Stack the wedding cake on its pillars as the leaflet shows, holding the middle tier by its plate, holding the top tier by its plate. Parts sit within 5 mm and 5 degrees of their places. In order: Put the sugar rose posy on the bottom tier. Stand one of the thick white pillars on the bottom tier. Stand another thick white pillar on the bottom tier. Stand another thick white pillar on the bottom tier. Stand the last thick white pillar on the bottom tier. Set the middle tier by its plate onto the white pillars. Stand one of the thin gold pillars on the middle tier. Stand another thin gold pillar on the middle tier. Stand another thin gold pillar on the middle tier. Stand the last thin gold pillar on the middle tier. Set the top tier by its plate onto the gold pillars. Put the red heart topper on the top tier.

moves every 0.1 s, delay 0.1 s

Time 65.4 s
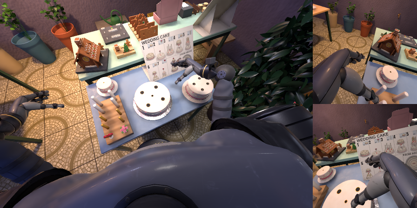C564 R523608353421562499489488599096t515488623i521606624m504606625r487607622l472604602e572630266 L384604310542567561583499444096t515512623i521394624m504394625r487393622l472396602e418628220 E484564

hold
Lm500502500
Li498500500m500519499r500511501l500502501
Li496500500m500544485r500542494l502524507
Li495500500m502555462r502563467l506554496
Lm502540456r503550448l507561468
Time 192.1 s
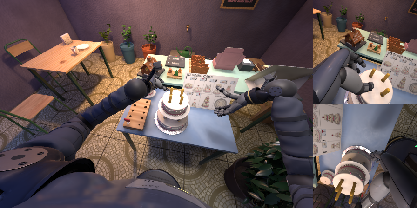C552 R577605346427536558532593483096t515472614i521621614m504622616r487622612l471618591e615603254 L509591358571565527536500407035t514487626i515418626m506455583r490460570l479462560e417606311 E513552

Lt500533482i505469485m499426508r497416522l491420523
Lt499515488i505485490m501456492r500434496l492424497
R500500500 Lt501505494r502469489l495454479
Lt501502498r501490494l499486488
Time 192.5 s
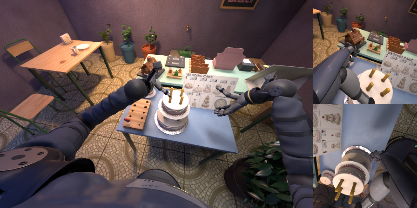C552 R577605346427536558532593483096t515472614i521621614m504622616r487622612l471618591e615603254 L509591358571565527536500407096t514535608i520372608m503373610r486379610l471390597e417606311 E513552

Lr501497498l499495494
Ll499497496 B506500505
B518500513
B531501522
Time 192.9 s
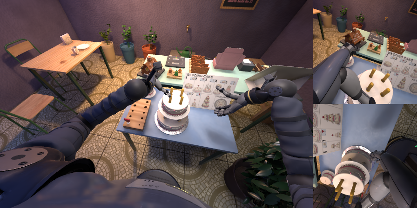C552 R577604346427536558532593483096t515472614i521621614m504622616r487622612l471618591e615603255 L509591358571565527536501407096t515536606i521370607m504370608r488370604l469375584e417606312 E513552

L500503506 B541501530
L499503506 B551502536
R499501503 B558502541
B563502545
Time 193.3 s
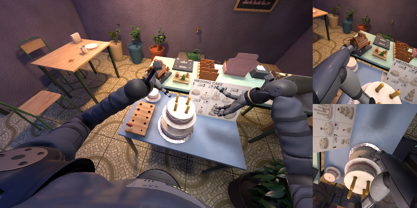C552 R577605346427536558532593483096t515472614i521621614m504622616r487622612l471618591e615603254 L508591358570565527536501407096t515536606i521370607m504370608r488370604l469375583e417606311 E513552

B564503546
R499500501 B564503547
B560502543
B554502538
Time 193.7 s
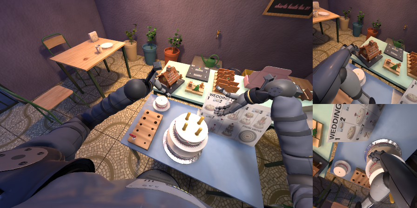C552 R576605346427536558532593483096t515472614i521621614m504622616r487622612l471618591e614603254 L508591358571565527536500407096t515536606i521370607m504370608r488370604l469375583e417606311 E513552

B546502534
B536501526
B524501516
R501498496 L501499496 B511500508
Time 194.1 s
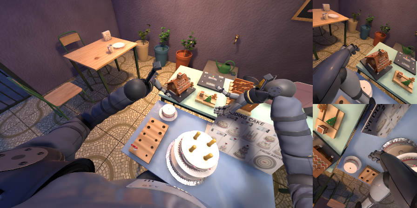C552 R576605346427536557532593483096t515472614i521621614m504622616r487622612l471618591e615603256 L508591358571565527536500407096t515536606i521370607m504370608r488370604l469375583e417606311 E513552

hold
hold
R500499497
hold
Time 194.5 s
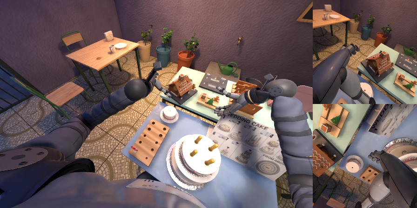C552 R577604346427536558532593483096t515472614i521621614m504622616r487622612l471618591e615603254 L508591358571565527536501407096t515537606i521370607m504370608r488370604l469375583e417606312 E513552

hold
L500500501
hold
hold
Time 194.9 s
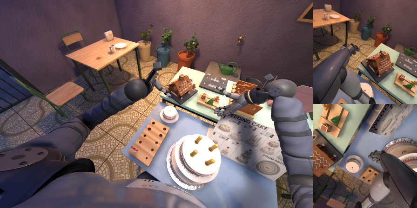C552 R577605346427536558532593483096t515472614i521621614m504622616r487622612l471618591e615603253 L509592358571565527536500407096t515536606i521370607m504370608r488370604l469375583e417606311 E513552

hold
hold
Re509490496
Re520477492
